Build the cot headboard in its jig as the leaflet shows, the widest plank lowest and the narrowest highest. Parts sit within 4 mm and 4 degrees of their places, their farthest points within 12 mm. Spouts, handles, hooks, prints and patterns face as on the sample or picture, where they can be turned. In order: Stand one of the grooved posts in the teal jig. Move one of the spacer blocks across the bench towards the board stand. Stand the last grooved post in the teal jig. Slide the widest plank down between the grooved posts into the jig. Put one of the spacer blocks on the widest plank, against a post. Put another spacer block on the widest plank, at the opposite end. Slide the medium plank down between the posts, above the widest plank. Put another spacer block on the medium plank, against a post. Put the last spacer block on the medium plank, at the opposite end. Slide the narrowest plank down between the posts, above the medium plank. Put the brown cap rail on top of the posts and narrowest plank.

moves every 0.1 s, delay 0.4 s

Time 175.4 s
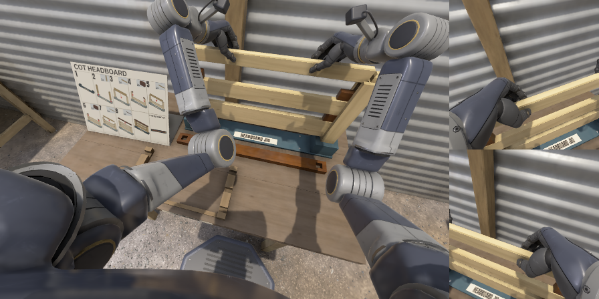C557 R565577373458587527524481595011t515534624i521560625m503559625r487559622l472559609e573600288 L506577387550586505476519405011t515465623i520438625m503439624r488439621l472439609e491592308

L498498499t503457474m502515494r500508497l500504499
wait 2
R500499499
hold
R500500499 L499500498
R501507499 L499506498
R501514499 L500513498
R501515499 L500516498e501509493
R501514499 L499515499e501508493
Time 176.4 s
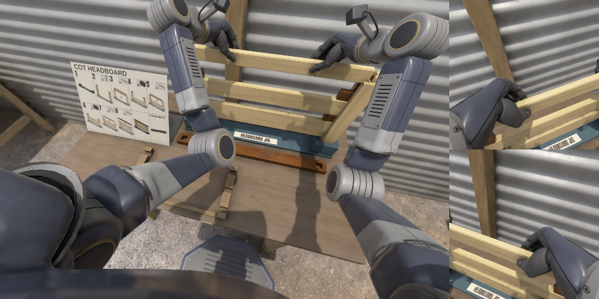C557 R565577373458587527523481595011t515533624i520560625m503559625r488559621l472559610e573600288 L506577387550586505476519405011t515465623i520438625m504439625r487440621l472439609e491592308

R500511499 L499513498e500507495
R500509499 L499509498
R500505499 L499504499
L499501499
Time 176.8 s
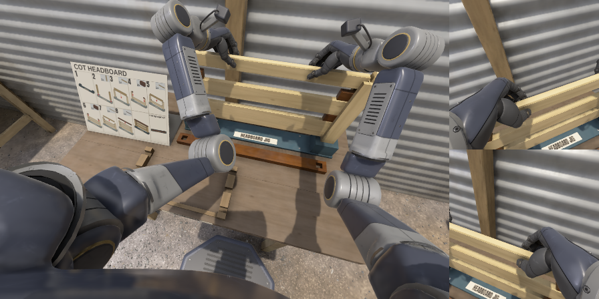C557 R565584373458587527523481595011t515533624i520560625m503559625r488559621l472559610e573604285 L506583387550586505476519405011t515465623i520438625m504439625r487440621l472439609e491596306

Rt502546472r500491496l501495498
hold
R500500499500500500500t500536482i499479491m501490496r501493497l501496499 L499500499500500500500t501466483i499522491m501511495r501506498l501503500
Rt499514496i500493498m501497499r501498499l501499500 Lt500487496i500508498m500504499r500502499l500501500
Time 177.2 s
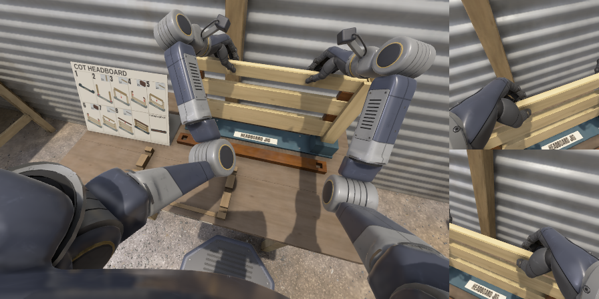C557 R565586373458587527524481595011t515533624i520560625m503559625r488559621l472559610e572606284 L506586387550586505476519405011t515465623i520438625m504439625r487440621l472439609e491597305

Rt500499500i501501500m500501500r501501500l500501500 Lt500501500i501499500m500499500r500499500l500499500
Rt501498500i502502500m500502500r500502500l500502500 Lt500502500i502498500m500498500r500498500l500497500
Rt500497500i501503500m500503500r500503500l500504500 Lt500503500i501497500m500497500r500497500
Rt500497500i501504500m500504500r500504500l500505500 Lt500503500i500497500m500497500r500496500l500496500
Rt499496500i501505500m500504500r500505500l501508500
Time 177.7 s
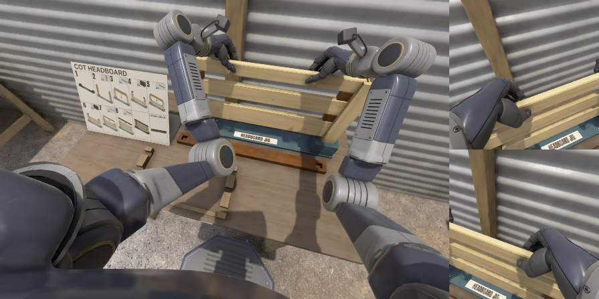C557 R565586373458587527523481596014t516532624i519561625m503560626r488559621l472559609e572606284 L506586387550586505476519405014t515466624i520437625m504438625r487439621l472439609e491597305

Rt499498500i501502500
R499497499t500497500i500503500m501504499r500505500l500506500 L499497498t500506500i500496500m500496500r500495500l500493500
R499487498t500489500i500510500m501512499r500512500l500512500 L499486498500499501500t500514500i501487500m500488500r500487500l500486500
R498476495t500481500i500518500m501519500r500518500l500519500 L499475498499497502500t500522501i501479500m500480500r501482500l499479500
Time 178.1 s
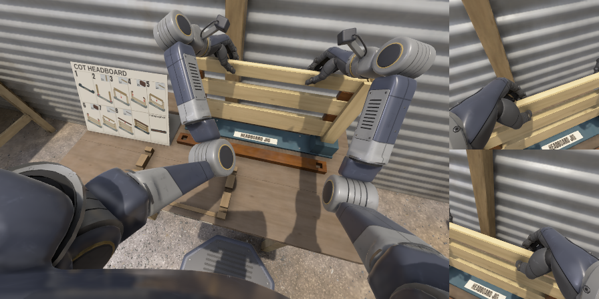C557 R565586373458587527524481595022t515528624i520566625m503564626r488564621l472565609e572606284 L506586387550586505476519405021t515470624i520433625m504435625r487435621l472435609e491597305

R495470483t500479500i500520500m500521500r500517501l501516499 L494473492497492504500t500521501i500480500m500480500r501483501l500481499
R492471470t500486500i500514500r500514500 L489478486495488506500t500514500i500489500r501487500
R490482458l500504499 L486489481494486507500i500497500l501496499
R487494452 L485501480494485508500
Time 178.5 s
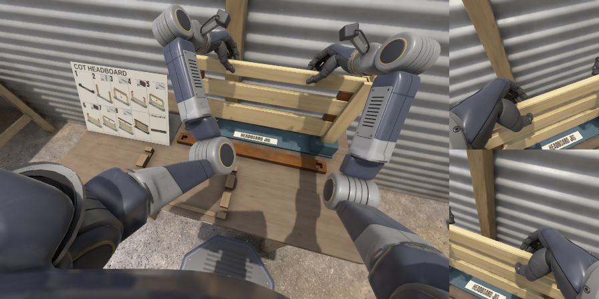C557 R565583373458587527524481595037t515521624i521573625m504573625r488573622l472576610e573605285 L506582387549587505477519404039t515479624i521424625m504426625r487426622l472424610e492596305

R483505455499499498500 L484508480494484508500
R479514463497498496500l499502500 L484509480494484508500
R476528476495497494500 L484509480494485508500
R477540488494496493500l500501500 L484510480493485508500
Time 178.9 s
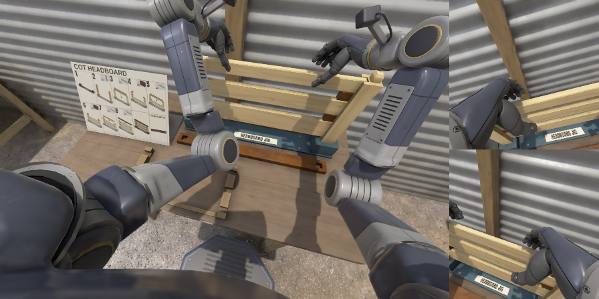C557 R561573356459587528524481595072t515503624i521590626m504590625r488590622l473591609e573605285 L500576380538592507497509400072t515497624i521410625m504410625r488410622l472408608e494593306

R484547494495497493500 L483516479493485508500e503509489
R493549497498499494500 L482523478494486508500e508511481
R503549500501501495500 L484534479495491506500e509518472
R510549502502502496500 L487544483e500527469
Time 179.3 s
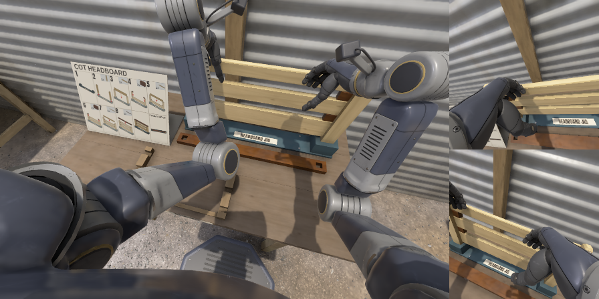C557 R552585345465591521519484597072t515503624i521590626m504590625r488591622l472591608e569613278 L493581372526597506521500402072t515497624i521410625m504410625r488409622l472408608e494597303

R513549504 L490551489500504500500e487535469
R514549505501501501500 L494553494502510497500e479536469
R514549503500502504500 L498552498503514495500
R513549501498502505500 L501550500504516494500e467531471
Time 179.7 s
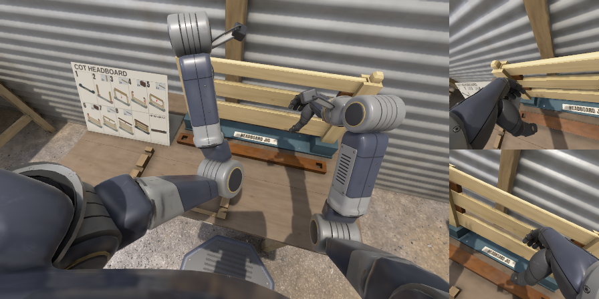C557 R553607346472594521518484597072t515503624i521590626m504590625r488591622l473592608e565625261 L486596363517598502535496406072t515497624i521410625m504410625r488409622l472408608e496606292

R511549499498502506500 L502549502505516493500e465528473
R509549498498503507500 L502549503505516492500e467522474
R505544498 L503548503504517492500
R502537499499501501500 L503547503505516492500
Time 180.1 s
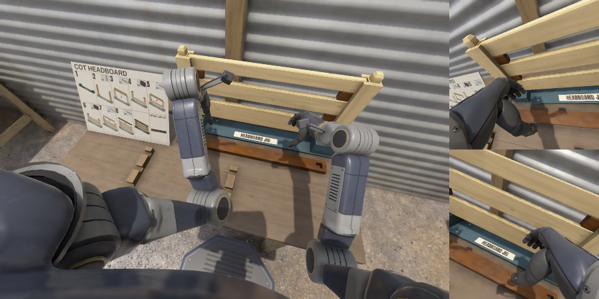C557 R559629347469593521521486597072t515503624i521590626m504590625r488591622l473593608e562630248 L485619362524597502516498401072t515497624i521410625m504410625r488409622l472408608e485621279

R500527499 L502543502505514493500
R500517499 L502536502504512494500
R499508499 L502526502503509496500
L501518501502506497500
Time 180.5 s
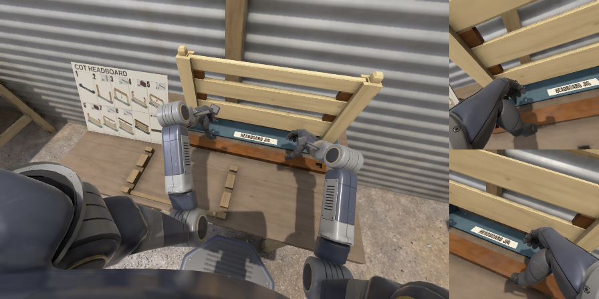C557 R561649347463591519524490596072t515503624i521590626m504590625r488591622l473593608e559632240 L487640364535594501491505401072t515497624i521410625m504410625r488409622l472408608e472629268

L501508500
hold
hold
hold
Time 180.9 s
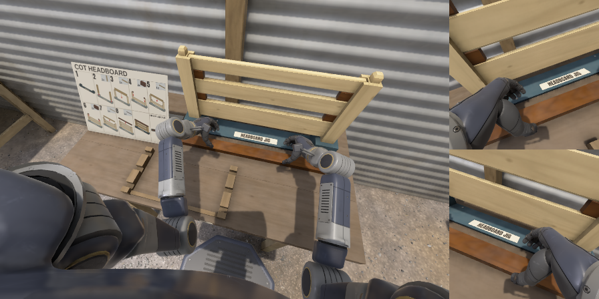C557 R561654347463591519524490596072t515503624i521590626m504590625r488591622l473593608e558632239 L488652364541591500478510403072t515497624i521410625m504410625r488409622l472408608e468630266

hold
R501499500 L500500499
L501500499
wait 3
R500505499 L499506500500501500500
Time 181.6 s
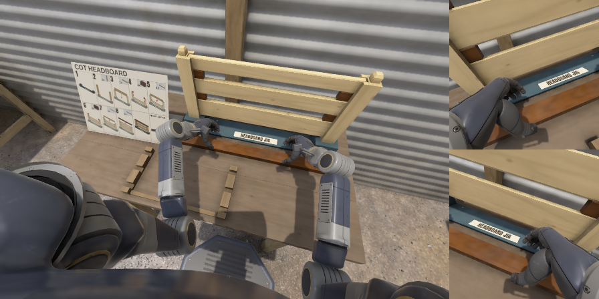C557 R561653347463591519524490596072t515503624i521590626m504590625r488591622l473593608e558632239 L488653364542591500477510403072t515497624i521410625m504410625r488409622l472408608e467630266

R500512499 L500512500
R500516499501500501500 L501515500
R500516499 L501517499
R500516499500500500500 L500517499
R500516499t500505500i500497500m500496500r500496500l500493501 L500515500t500494500i500504500m500504500r500504500l500504501
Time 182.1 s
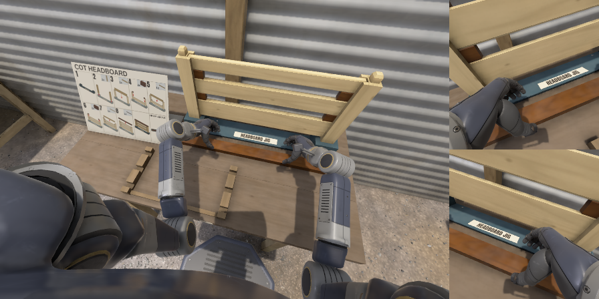C557 R561655347463591519524490596072t515503624i521590626m504590625r488591622l473593608e558632238 L488655365542591499476510403072t515497624i521410625m504410625r488409622l472408608e467631266

R499512499t500513500i500489500m500488500r500488500l500485501 L500512500t500486500i500512500m500512500r500512500l500512501
R499508499t500513500i500489500m500488500r500488500l500486501 L500509499i500512500m500512500r500512500l500513501
R500504499t500512500i500489500m500488500r500488500l500489500 L500504499t500488500i500512500m500512500r500512500l500511500
R500501499t500497500i500488500m500488500r500488500l500489500 Lt500502500i500512500m500512500r500512500l500510500
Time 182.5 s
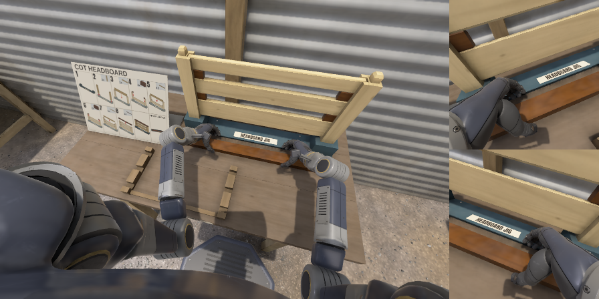C557 R562662347463591520524489596072t515503624i521590626m504590625r488591622l473593608e557632237 L488662365542591499476510404072t515497624i521410625m504410625r488409622l472408608e466631264

Ri500487500m500492500r500488500l500501500 Lt500502500i500501500m500503500r500506500l500504500
Rt501512498i500497499m500500499r500498500l500501500 Lt501478496i500508498m500503498r500502499l500499500
Rt503538491i500491497m500498498r500503500l500501500 Lt504454486i499517495m500505497r500504499l500501500
Rt505556479i500480493m501492497r500503500 Lt506443475i499527491m500511496
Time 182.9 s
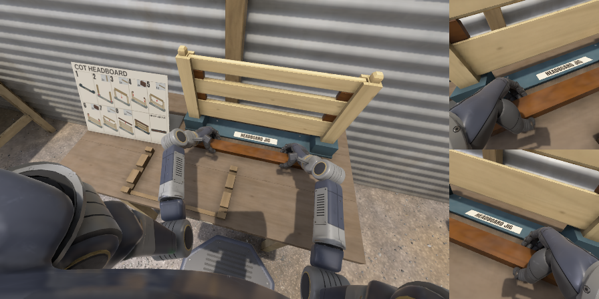C557 R561666347463591520524489596047t515515625i521577626m504577625r488577622l473576609e557632237 L489666365542591499476511404047t515485625i521423626m504423626r488423622l473423610e465631264

Rt506555476i499473492m501487496r500494499l500498500 Lt506447476i499529491m501513496
R500499500t506555475i499468490m501482495r500492498 L500499500t506445474i500532489m501517495r500506499
R500494500500500501500 L500494500
R500488500l500497500 L500488500
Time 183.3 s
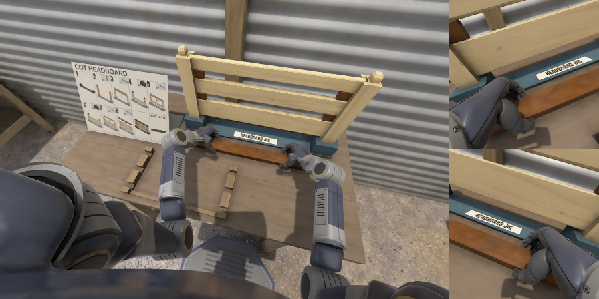C557 R561666347463591520524489596044t515516624i521575625m504575625r488575622l473575609e557632237 L489666365542591499476510404044t515484624i521425625m504424625r488425621l472425610e465631264

R500481499t506555474l500497500 L500482499l500504500
R500477499 L501478499
R503473498 L504473499e509497506
R506469498 L507468498e511497507
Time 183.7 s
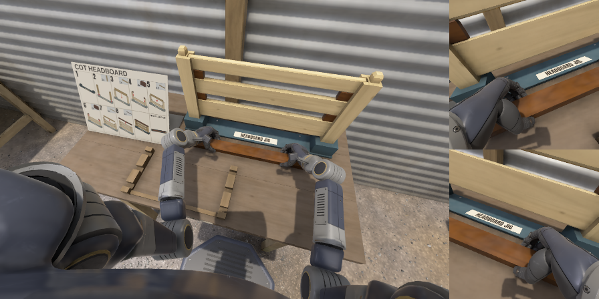C557 R561664347462591519524489597043t515516624i521575626m504575625r488575621l473575609e557632237 L488664365542591499475510404043t515483624i522425625m504425625r488425622l472425610e465631264

R510460497 L511459497e513496510
R512450497 L513450497
R513446496 L514446496
R513445496 L514445496
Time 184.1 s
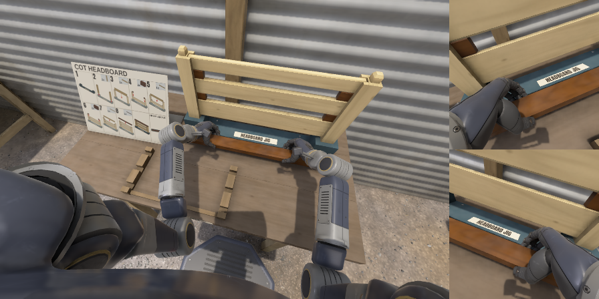C557 R562656347463591520524489597043t515516624i521575626m504575625r488575621l473575609e558632238 L489656365542591499476510404043t515483624i522425625m504425625r488425622l472425610e467630266

R513445497 L514445497
R513445497 L514445497
R513445496 L514445496e526477528
R513444496 L513445496
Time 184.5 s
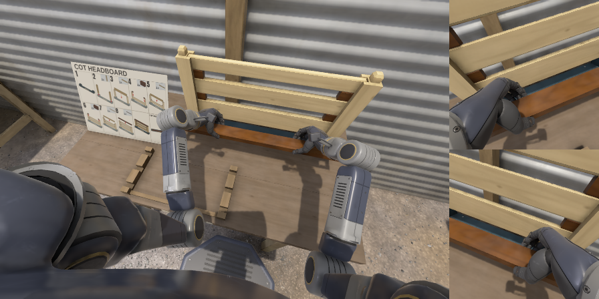C557 R567636345463591520524489596043t515516624i521575626m504575625r488575621l473575609e561631245 L494636364541591499476510404043t515483624i522425625m504425625r488425622l472425610e473628271

R513444496 L514444496l501504499
R513445497e527471533 L513445497
R513445497 L513445497
R513445497 L513445497
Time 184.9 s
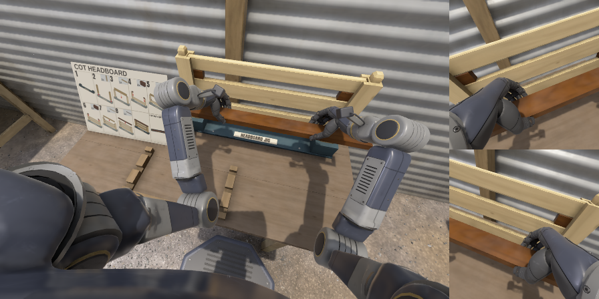C557 R573612344463591520524489596043t515516624i521575626m504575625r488575621l473575609e569625258 L500612362541591499476510404043t515483624i522425625m504425625r488425622l472425610e483620282

R510445501 L511446501
R506447507e522456525 L507448508
R498455521m500483495l501497500e519458520 L499456522
R490465535e507463520 L491466536
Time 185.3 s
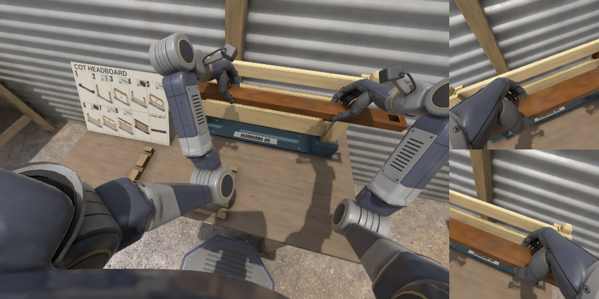C557 R579588343462591519524489597043t515516624i521575626m504575625r488575621l473575609e580613273 L506588361541591499476510404043t515483624i522425625m504425625r488425622l473425609e492607295

R482478545 L483479545
R478490549 L479490548
R480503542 L480503541
R484513531 L485513531
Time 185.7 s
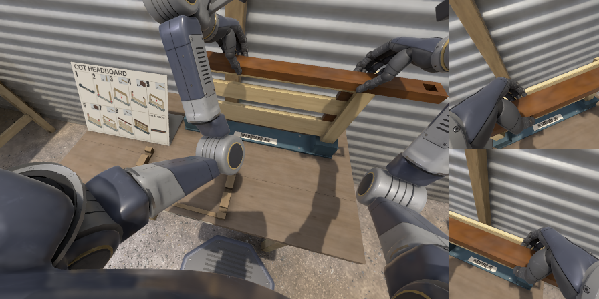C557 R582565350462591519524489597043t516516624i521575626m504575625r488575621l473575609e590590286 L509565368541591499475510404043t515483624i522425625m504425625r488425622l473425609e495585310

R491517517 L492517516
R497516506 L498515504e500509497
R499510500 L500508499
hold
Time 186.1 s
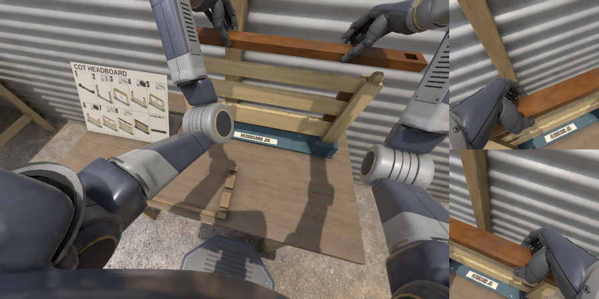C557 R574562368462591519524490597043t516516624i521575626m504574625r488574621l473575609e585585291 L501563387541591498475509404043t515483624i522425625m504425625r488425622l473425609e488579317

hold
hold
R498504500499500500500 L499503499499499500500
R498508500498500501500 L498507498
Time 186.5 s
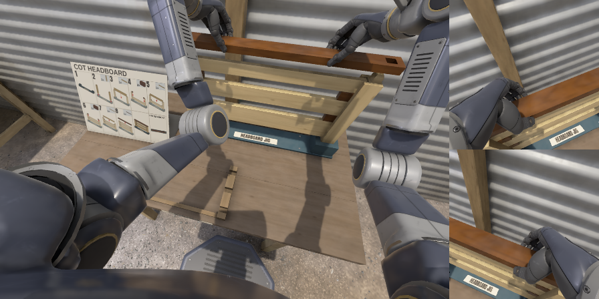C557 R573568372462591519524489597043t516516624i521575626m504574625r488574621l473575609e583588291 L500568390542591499475510404043t515483624i522425625m504425625r488425622l473425609e487581317

R498510499 L499510498499499501500
R499510499500500500500 L500510498
R499508499 L500508498
R499506499 L500506498l500505500
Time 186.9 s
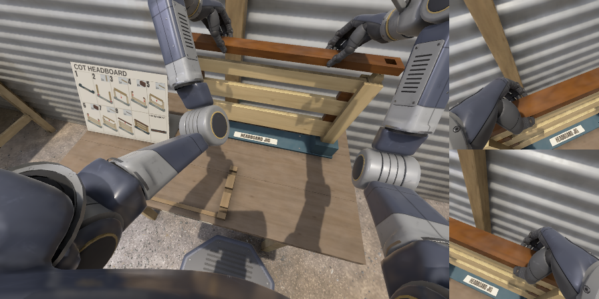C557 R573570372462591518524490597043t516516624i521575626m504574625r488574621l473575609e583589291 L499569390541591498476509403043t515483624i522425625m504425625r488425622l473425609e487582316

hold
R499501499 L500501499
hold
hold
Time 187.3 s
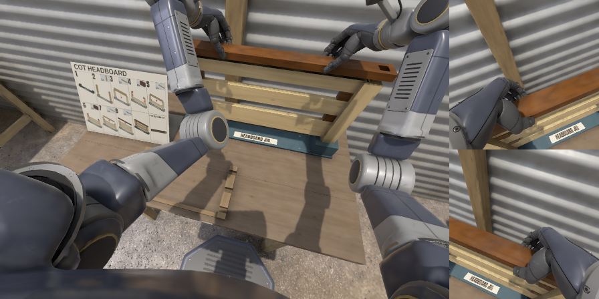C557 R572574372462591518523491597043t516516624i521575626m504574625r488574621l473575609e583591289 L499574390541591498476508403043t515483624i522425625m504425625r488425622l473425609e487585315

hold
R499506499 L500506498
R499512499 L500512498
R498516499 L499517499
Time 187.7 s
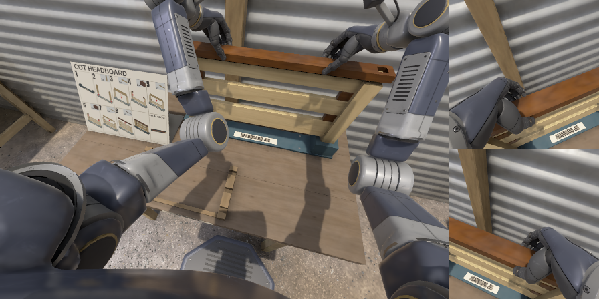C557 R572574372462591518523491597043t516516624i521575626m504574625r488574621l473575609e583592289 L499574390541591498476508403043t515483624i522425625m504425625r488425622l473425609e487585315

R499515500 L500515500
R499512500 L500513499
hold
R500506502 L501506501
R500501502 L501501501i498531490m500517495r500508498l500504500
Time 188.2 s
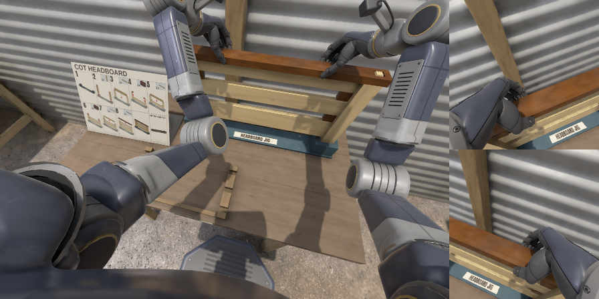C557 R573578372462591519523490597043t516516624i521575626m504575625r488574621l473575609e582594288 L499577390541591499476509403043t516483624i522425625m504425625r488425622l473425609e487588314

R499501501
R499501499 L500501498
hold
hold
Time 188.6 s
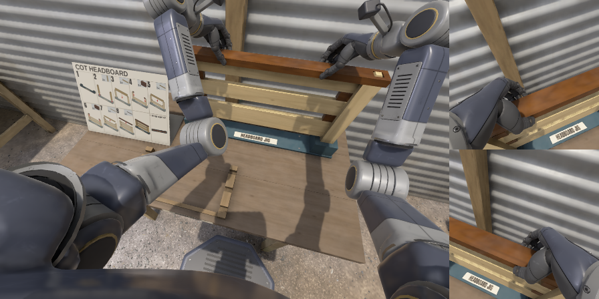C557 R573578373462591518523490597043t516517624i521575626m504575625r488574621l473575609e583594289 L499578391541591498476509403043t516483624i522425625m504425625r488425622l473425609e487588315

L500501499
hold
Rt503549482i499473492m501485496r501495499l500498500 Lt505451481i499527492m500515496r500506499l500503500
Rt501522496i499488498m500494499r500498500l500499500 Lt502478496i499511498m500506499r500503500l500501500
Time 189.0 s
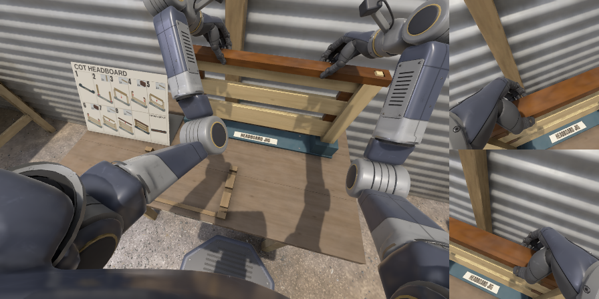C557 R573577372462591518523491597043t516516624i521575626m504574625r488574621l473575609e582594288 L499577390541591498476509403043t516483624i521425625m504425625r487425621l473425609e487587315

Rt500499500i500501500m500501500r500501500l500501500 Lt500501500i500499500m500499500r500499500l500499500
Rt500499500i500502500m500502500r500502500l500502500 Lt500501500i500498500m500498500r500498500l500498500
Rt500498499i500503500m500503500r500503500l500504500 Lt500502499i500497500m500497500r500497500l500497500
Rt500498499i500504500m500504500r500504500l500505500 Lt500503499i500497500m500496500r500496500l500496500
Rt500492499i500508500m500508500r500508500l500508500 Lt500508499i500492500m500492500r500492500l500492500
Rt500496500i500505500m500504500r500505500l499505500 Lt500505500i500494500m500495500r500495500l500495500
Rt499499501i500502500m500502500r500503500l499504500 Lt500502501m500498500l500496500
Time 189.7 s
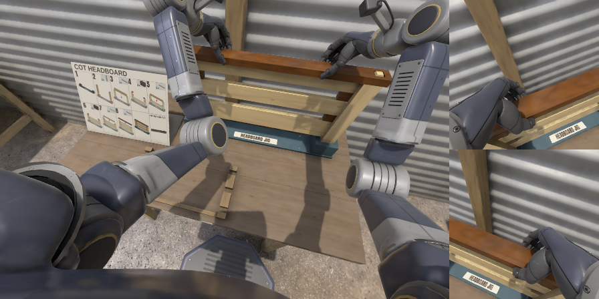C557 R572578372462591518523491597048t516513624i521576626m504576625r488576621l473576609e582594288 L499578390541591498476508403048t515486625i521423625m504423625r487424622l473424609e487588314

R499490498t499499501i500502500m500503500r500504500l499505500 L499491498t500501501i500498500m500498500r500497500
R499480497 L499480497501500499500
R496473487502500500500t500499500 L496473487504500499500l500499500
R493472474504500499500 L493473473508500498500
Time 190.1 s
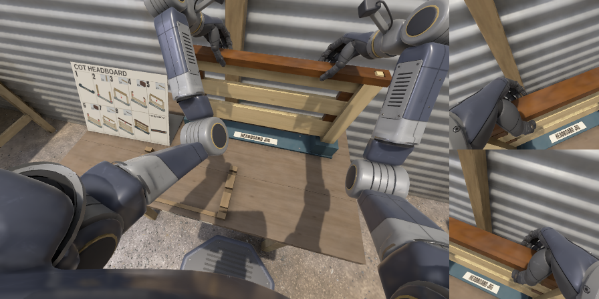C557 R572578372462591518523491597060t516508624i521583626m504583625r488583621l473584610e582594288 L499578390541591498476508403061t515492624i521416625m504416625r487417622l473416609e487588314

R491479462505500498500t500501500l500501500 L491480461512500497500t500499500l500499500e510514487
R489489455506500499500 L489490453514500497500l500499500e510523480
R489496455506500499500 L488496453514501497500l500499500
R489497459505499498500 L489498458513501497500l500498500
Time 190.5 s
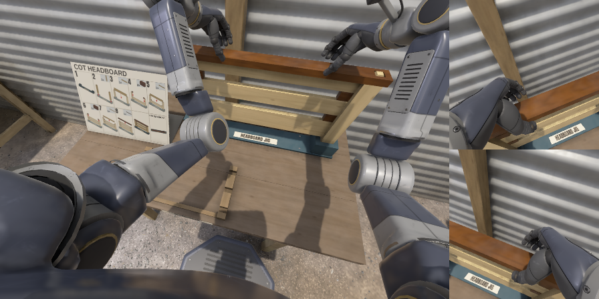C557 R572571370462590519524490597063t515507625i521585626m504585625r488586621l472589609e583591289 L499571388542591500477511403063t515493625i521414625m504415625r487414622l473414609e487585315

R491498469503499499500l500502499 L491499468510500497500l500499500
R494499479502499500500 L494499478506500498500
R497500488501500500500 L497500488503501499500
hold
